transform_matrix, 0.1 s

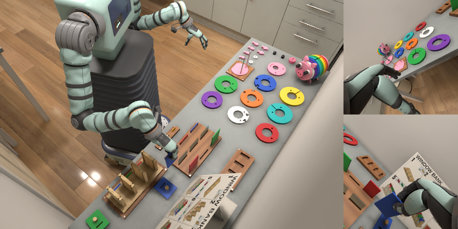R 396 -428 182, 6 -2 -100, 92 -39 7, 0, tips 13 33 104, 18 45 105, 3 45 105. L 341 216 139, 0 0 -100, -100 0 0, 81, tips 13 10 103, 18 -89 104, 3 -90 105. Base. Camera 535 -814 1023, -18 54 -82, 96 28 -3
right matrix: 0.391 0.918 0.064 0.396 0.920 -0.391 -0.019 -0.428 0.007 0.066 -0.998 0.182; gripper: 0.000; thumb: 0.013 0.033 0.104; index: 0.018 0.045 0.105; middle: 0.003 0.045 0.105
left matrix: 0.000 -1.000 -0.002 0.341 -1.000 0.000 0.000 0.216 0.000 0.002 -1.000 0.139; gripper: 0.081; thumb: 0.013 0.010 0.103; index: 0.018 -0.089 0.104; middle: 0.003 -0.090 0.105
base: 0.000 0.000 0.000

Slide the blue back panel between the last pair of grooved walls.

right matrix: 0.400 0.915 0.054 0.365 0.917 -0.399 -0.023 -0.467 0.001 0.059 -0.998 0.188; thumb: 0.014 0.041 0.101; index: 0.017 0.040 0.103; middle: 0.004 0.041 0.104
left matrix: 0.000 -1.000 -0.002 0.342 -1.000 0.000 0.000 0.216 0.000 0.002 -1.000 0.139
